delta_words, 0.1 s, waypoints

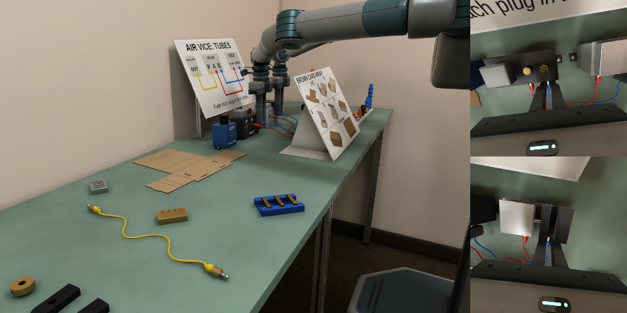R 195 336 1552, 1 100 0, 50 0 86, 12. L 102 336 1393, 1 100 -1, 50 1 87, 12. Base. Camera 392, -1 33 94, 100 2 0

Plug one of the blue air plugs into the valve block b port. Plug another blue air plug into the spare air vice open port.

R left 7 away 4 cw 1 close 12 L left 7 up 1 away 4 tipaway 1 tipleft 1 close 12 B500499500
